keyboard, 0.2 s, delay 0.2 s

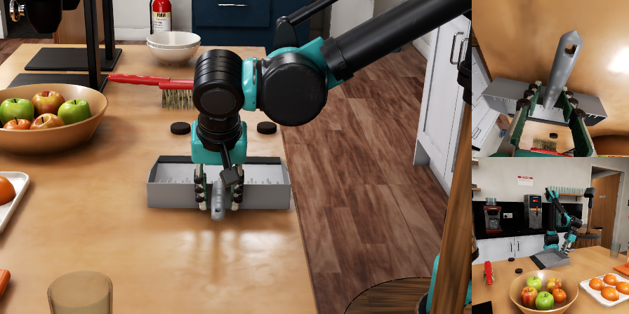R -19 541 1008, 0 92 39, -100 0 -1, 39. Camera 572, 1 42 91, 100 -2 0

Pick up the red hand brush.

> r5 z10
